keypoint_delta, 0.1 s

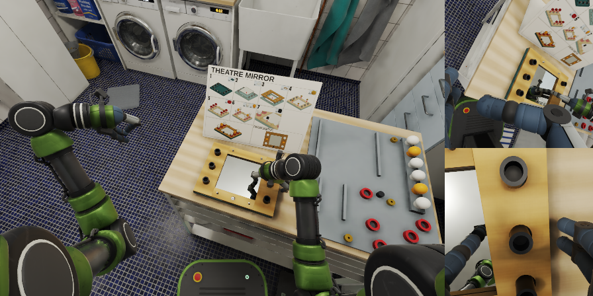R 177 754 328, 12 99 12, 94 -7 -33, 85, tips 0 -53 146, 12 50 147, -12 50 147. L -238 508 395, 46 81 36, 86 -52 5, 30, tips 0 -27 116, 12 -74 147, -12 -73 147. Base. Head 0 57. Camera 793, 0 84 54, 100 0 0

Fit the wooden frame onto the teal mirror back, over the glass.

R500492500497500500506498497t500498500i500500500m500500500 L500500500t500500500i500500500m500500500 B500500500
